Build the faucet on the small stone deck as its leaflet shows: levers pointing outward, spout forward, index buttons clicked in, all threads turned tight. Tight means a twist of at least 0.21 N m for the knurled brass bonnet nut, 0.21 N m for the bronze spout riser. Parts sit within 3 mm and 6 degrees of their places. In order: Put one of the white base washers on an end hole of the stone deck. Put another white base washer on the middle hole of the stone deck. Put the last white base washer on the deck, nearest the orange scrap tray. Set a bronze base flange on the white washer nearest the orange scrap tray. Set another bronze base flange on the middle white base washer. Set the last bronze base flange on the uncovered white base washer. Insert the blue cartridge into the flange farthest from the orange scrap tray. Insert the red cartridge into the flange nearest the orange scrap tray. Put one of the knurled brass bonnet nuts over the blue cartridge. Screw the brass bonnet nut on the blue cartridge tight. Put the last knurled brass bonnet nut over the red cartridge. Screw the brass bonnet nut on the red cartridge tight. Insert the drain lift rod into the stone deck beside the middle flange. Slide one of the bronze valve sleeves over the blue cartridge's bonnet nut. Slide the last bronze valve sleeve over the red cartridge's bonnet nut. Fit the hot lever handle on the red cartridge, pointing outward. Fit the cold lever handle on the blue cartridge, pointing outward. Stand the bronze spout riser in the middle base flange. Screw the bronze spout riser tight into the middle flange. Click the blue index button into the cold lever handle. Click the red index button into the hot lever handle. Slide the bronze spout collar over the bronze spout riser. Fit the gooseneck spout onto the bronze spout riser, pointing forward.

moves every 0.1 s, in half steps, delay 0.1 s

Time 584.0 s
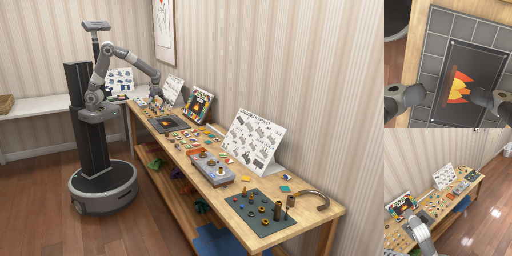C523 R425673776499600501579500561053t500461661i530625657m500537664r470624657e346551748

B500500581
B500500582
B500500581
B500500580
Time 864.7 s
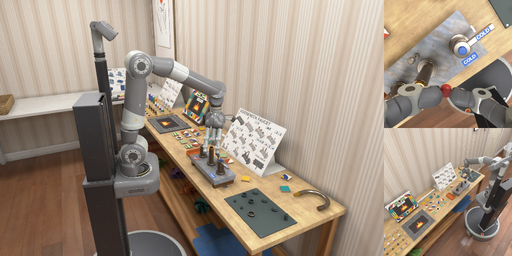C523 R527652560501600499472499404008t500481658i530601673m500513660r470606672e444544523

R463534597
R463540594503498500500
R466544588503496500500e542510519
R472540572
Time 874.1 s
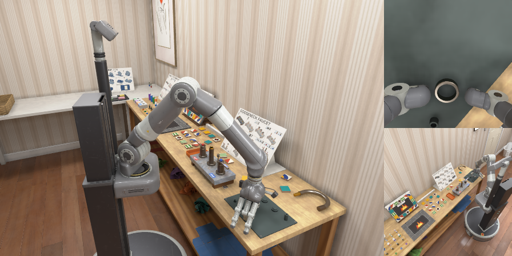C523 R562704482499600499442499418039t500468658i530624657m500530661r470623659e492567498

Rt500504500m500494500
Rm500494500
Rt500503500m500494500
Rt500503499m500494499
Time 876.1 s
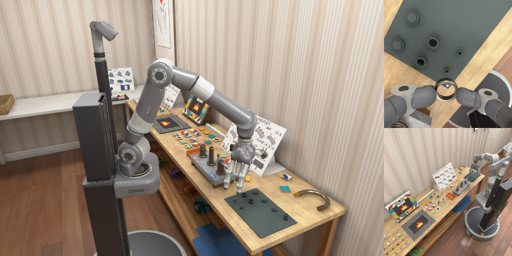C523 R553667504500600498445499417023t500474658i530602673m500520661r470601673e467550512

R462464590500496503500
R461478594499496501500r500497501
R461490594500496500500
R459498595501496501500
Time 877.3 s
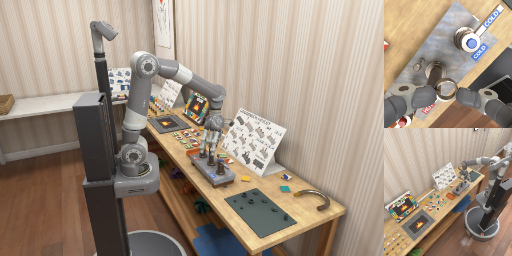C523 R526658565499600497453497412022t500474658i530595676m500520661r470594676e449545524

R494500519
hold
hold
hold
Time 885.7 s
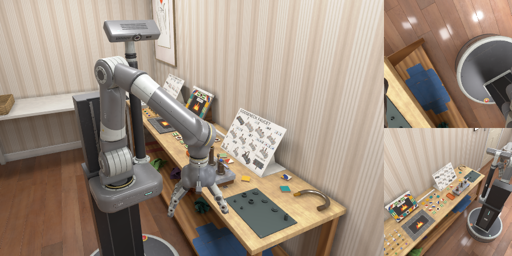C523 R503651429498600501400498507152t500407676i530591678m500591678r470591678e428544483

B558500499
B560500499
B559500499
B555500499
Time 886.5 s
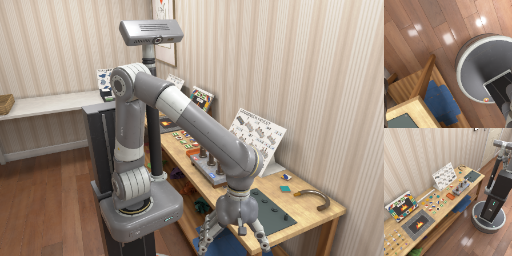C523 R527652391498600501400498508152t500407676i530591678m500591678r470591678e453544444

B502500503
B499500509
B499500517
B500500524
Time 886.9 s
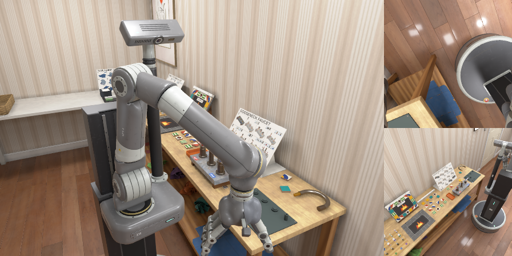C523 R529651391498600501400498506152t500407676i530591678m500591678r470591678e454544442

B500500531
R501500501 B500500537
B500500543
B500500549
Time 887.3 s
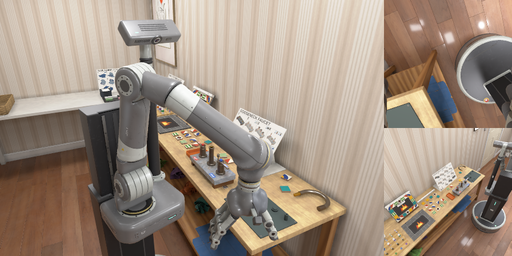C523 R536651402498600501400498496152t500407676i530591678m500591678r470591678e457544444

B500500555
B500500559
B500500564
R499500501500498500500 B500500568
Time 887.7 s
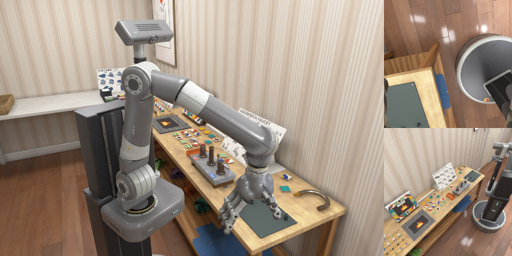C523 R546652420498600501402498479152t500407676i530591678m500591678r470591678e460544448

B500500572
B500500575
B500500578
B500500580
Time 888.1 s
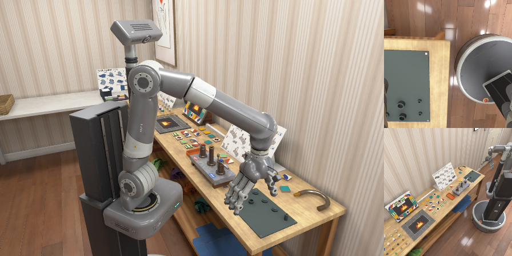C523 R553652447498600500410498456152t500407676i530591678m500591678r470591678e464544454

B500500581
B500500582
R500498500 B500500582
B500500582
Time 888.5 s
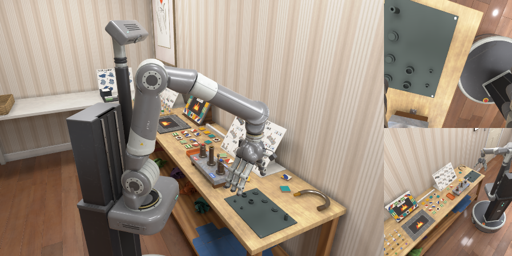C523 R554652477498600500424498435152t500407676i530591678m500591678r470591678e466544462

R500500500 B500500581
B500500580
B500500578
B500500574
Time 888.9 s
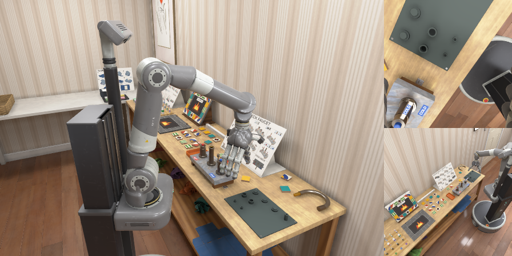C523 R548651507498600499442498418152t500407676i530591678m500591678r470591678e466544470

B500500570
B500500567
B500500563
B500500558
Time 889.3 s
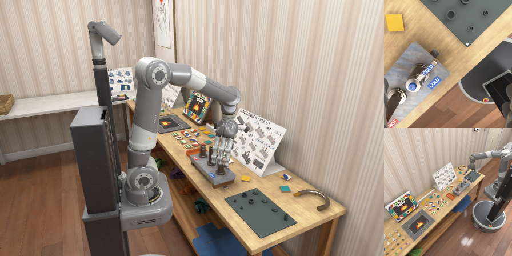C523 R537651531498600498461498408152t500407676i530591678m500591678r470591678e464544477

B500500553
B500500548
R501500499 B500500541
B500500534
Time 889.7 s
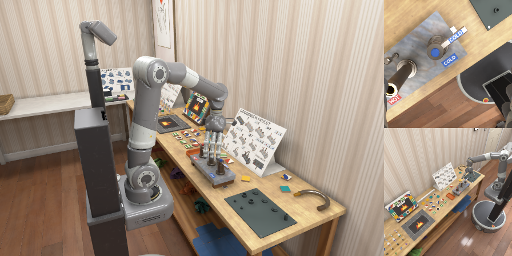C523 R525651546499600498476498403152t500407676i530591678m500591678r470591678e462544482

B500500528
B500500522
B500500515
R501500499501502501500 B500500508
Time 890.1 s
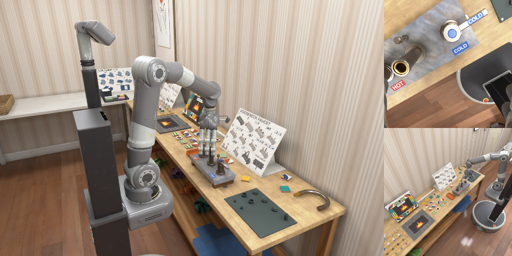C523 R518651553499600498484498401152t500407676i530591678m500591678r470591678e461544485

B505500502
R501500499500500500500 B516500499
B528500499
B532500500
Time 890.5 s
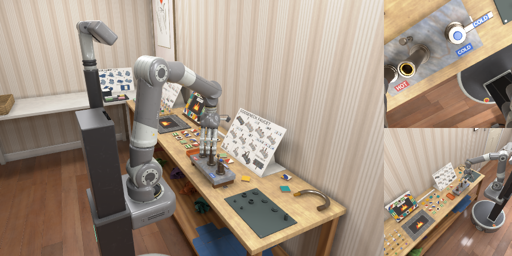C523 R522651556499600499484499401152t500407676i530591678m500591678r470591678e463544486

B524500500
hold
hold
hold
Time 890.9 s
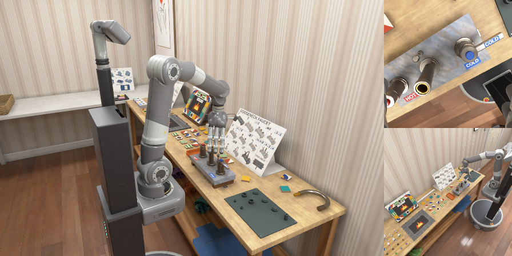C523 R529652560498600498484498401152t500407676i530591678m500591678r470591678e472545491

hold
hold
hold
hold
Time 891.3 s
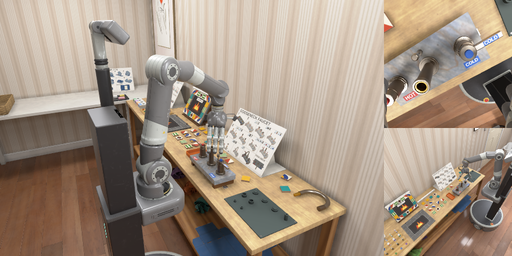C523 R529652560498600499484498401152t500407676i530591678m500591678r470591678e471544491

hold
R526496486500496500500
R555494472501492499500
R578494462501490499500
R587490458500488497500
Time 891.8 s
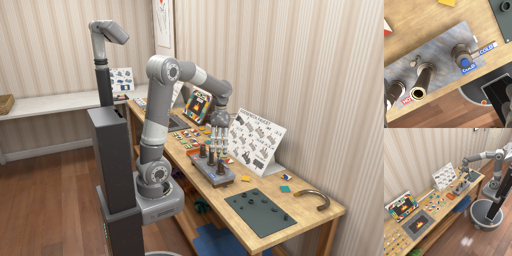C523 R535651557499600499488499401152t500407676i530591678m500591678r470591678e473545491

R591490456500488497500
R593492455501488499500
R593494455501488499500
R593496455501488496500
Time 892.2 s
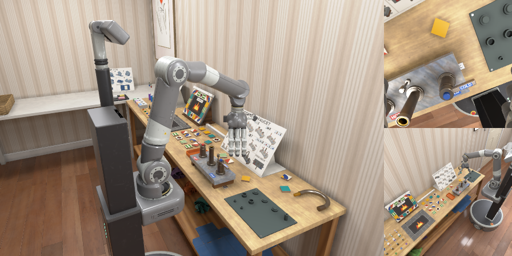C523 R555649547500600499497499400152t500407676i530591678m500591678r470591678e481546491

R593496455501488496500
R591498453501488496500
R593500455500488497500
R593500455500488497500
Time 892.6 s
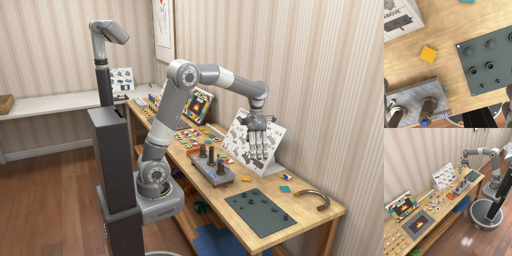C523 R576648537502600500507500400152t500407676i530591678m500591678r470591678e491550492

R593502455501488496500
R593508455500488494500
R589520456500488494500
R586532459501488496500e563538487
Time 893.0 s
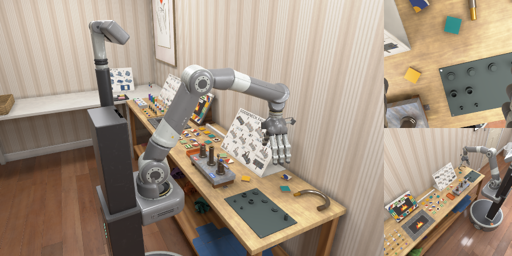C523 R597649527504600501517500401152t500407676i530591678m500591678r470591678e505556491

R582546461501488496500e564542486
R575558463500490497500e563544490
R566568469500492497500
R562576470501492496500
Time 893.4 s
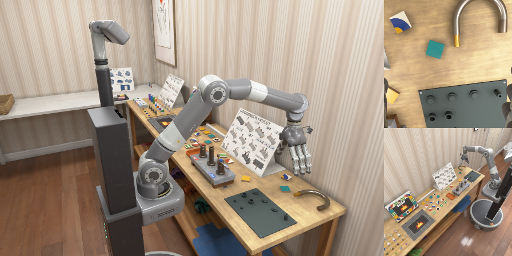C523 R615659517505600501525500403152t500407676i530591678m500591678r470591678e520565489

R562578470501492496500
R561578472500492497500
R560578473500492497500
R560576473501492496500
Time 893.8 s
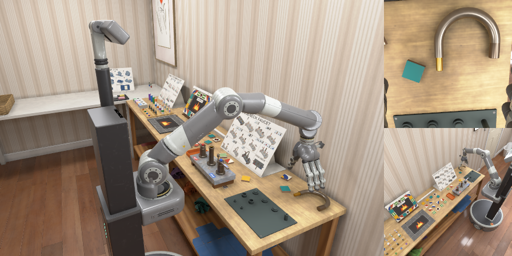C523 R629675511506600502532500405152t500407676i530591678m500591678r470591678e533578487

R550564475501494496500
R537548483500496497500
R520526493
R506508500500500497500
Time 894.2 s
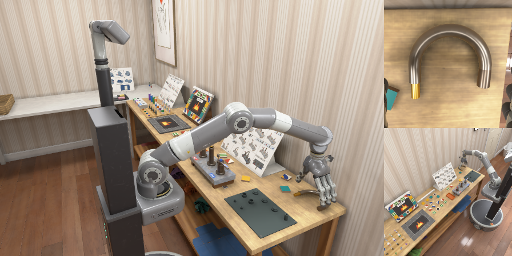C523 R640690505507600502537500407152t500407676i530591678m500591678r470591678e542592486

hold
hold
R509510505
R516520506
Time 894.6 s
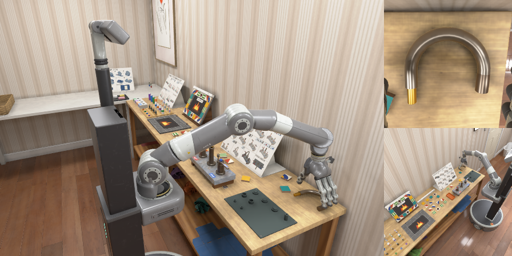C523 R641691505508600502537499407152t500407676i530591678m500591678r470591678e542592486

R512522505
R504518501
R500524500
R500534500
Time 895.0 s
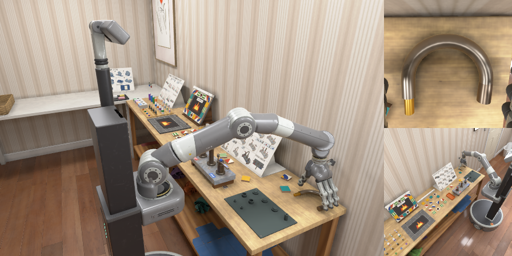C523 R643695506508600502537499407152t500407676i530591678m500591678r470591678e545597487

R500532500
R499524501
hold
R500502500
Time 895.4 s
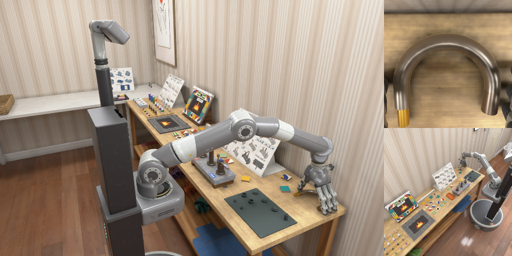C523 R643701506508600502537499407152t500407676i530591678m500591678r470591678e546599487

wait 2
Rt500505500i500495500m500495500r500495500
Rr500494500
Ri500495500m500496500
Rt500504500i500495500m500496500r500494501
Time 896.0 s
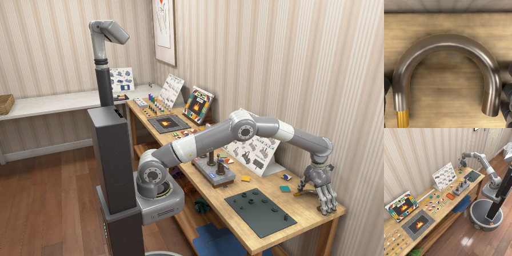C523 R643701506508600502537499407152t500410676i530586678m500587679r470588678e546599487

Rt500504500i500495500m500496500r500493501
Rt500504500i500495500m500496500r500493501
Rt500504500i500496500m500496500r500493501
Rt500504500i500496500m500496500r500493501
Rt500499500i500496500m500501500r500493501
Ri500496500r500493501
Ri500496500r500498501
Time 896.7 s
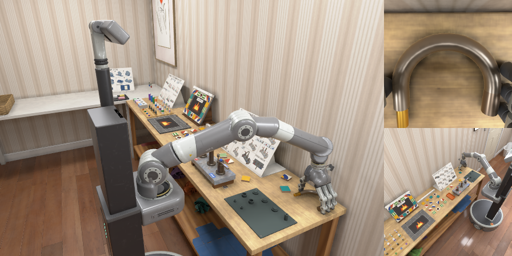C523 R643701506508600502537499407145t500414675i530576678m500582678r470582677e546599487

Ri500496500
Ri500496500
Rt500513503i500496501m500495501r500492502
Rt500524505i500491502m500489503r500486503
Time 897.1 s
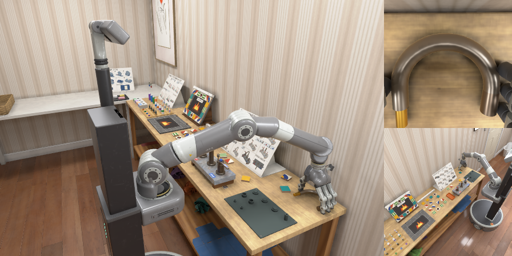C523 R643701506508600502537498407147t500413676i530573678m500582678r470582678e546599487

Rt500533505i500486502m500485503r500480503
Ri500483502
Rm500485503r500480503
Ri500483502
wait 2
R500496503
R499486501500500500500
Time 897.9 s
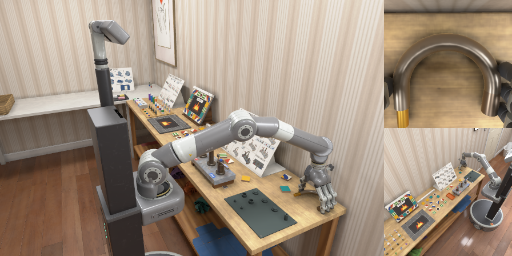C523 R643701506508600502537499407140t500417677i530573678m500580679r470580678e546599487

R493466505499502499500
R485448508497504497500e479460502
R470434516491510495500e465440514
R457432520487514494500
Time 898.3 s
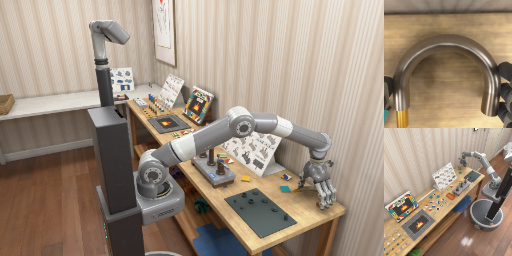C523 R641695507509600501535497406140t500417677i530573679m500580679r470580678e543594488

R450430525485516492500
R450430522485518492500
R452430524485516492500
R450432525485516492500
